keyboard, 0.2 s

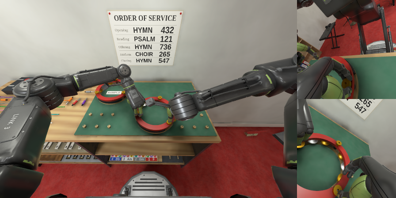R 108 416 286, -1 100 0, 24 0 97, 38, tips 14 20 125, 24 73 125, 6 73 125, -10 40 66, -21 39 60. L -73 447 330, -1 100 -1, -61 1 79, 14, tips 11 -33 123, 24 -57 124, 7 -68 125, -10 -43 56, -22 -42 50. Base. Head 0 46. Camera 515, 0 72 70, 100 0 0

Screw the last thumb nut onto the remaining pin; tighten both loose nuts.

R> d1 f3 s8 q14 L> x14 thumb 1 0 0
